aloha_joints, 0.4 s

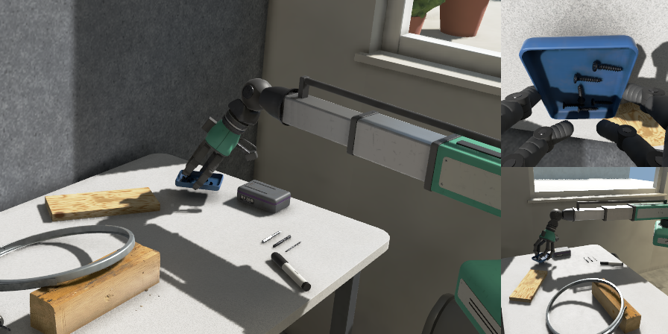R joints -37 169 166 21 -64 -132, 743 612 806, 16 51 -84, -96 28 0, 69, tips 18 -45 146, 18 40 147, -18 19 144, -18 -19 143. Torso joints 684. Camera -1051 852 1571, 91 -19 -38, -17 -98 8
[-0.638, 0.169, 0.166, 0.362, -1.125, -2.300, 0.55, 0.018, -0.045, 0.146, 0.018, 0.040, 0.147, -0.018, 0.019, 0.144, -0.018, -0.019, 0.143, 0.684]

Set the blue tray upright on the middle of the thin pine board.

[-0.654, 0.174, 0.171, 0.372, -1.132, -2.323, 0.43, 0.018, -0.030, 0.145, 0.018, 0.019, 0.143, -0.018, 0.018, 0.144, -0.018, -0.018, 0.143, 0.684]
